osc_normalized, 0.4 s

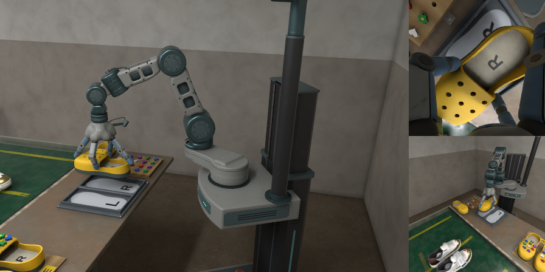R 508 -179 117, 1 0 -100, 47 88 1, 77, tips 0 -48 157, 114 0 147, 0 48 157, -111 0 148. Base. Camera 451 1114 722, -24 -90 -37, -97 25 2

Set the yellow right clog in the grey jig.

[-0.130, -0.101, -0.330, 0.000, 0.000, 0.000, 0.22, 0.000, 0.000, 0.000, 0.000, 0.000, 0.000, 0.000, 0.000, 0.000, 0.012, 0.000, 0.006, 0.000, 0.000, 0.000]
